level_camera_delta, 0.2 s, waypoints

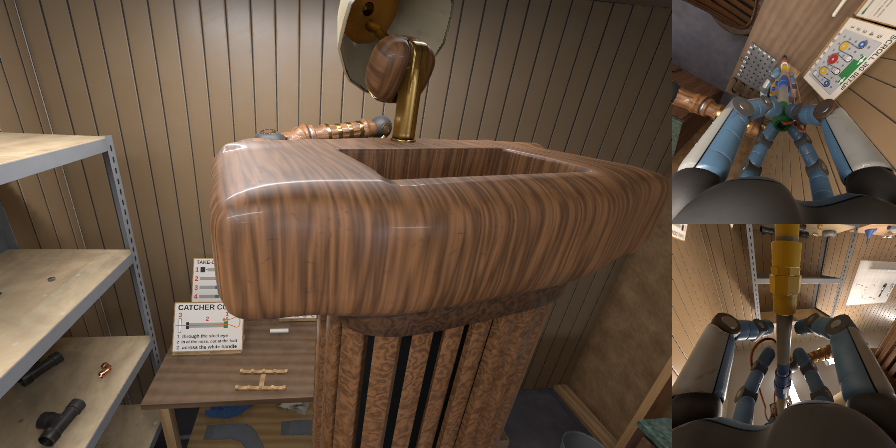R 175 657 1169, -93 -1 -37, 27 -69 -67, 47, tips 0 -33 179, 34 0 179, 0 33 179, -34 0 179. L 168 394 1167, 1 100 0, -100 1 9, 21, tips 0 16 178, 19 3 177, -2 -24 179, -21 -2 177. Base. Camera 1127, 2 39 92, 100 -5 0

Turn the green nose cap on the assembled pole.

R500500502500500500501t500499500i500501500m501500500r500500500 L500504503500500500485t500473482i464497474m502540473r535502475 B500500500
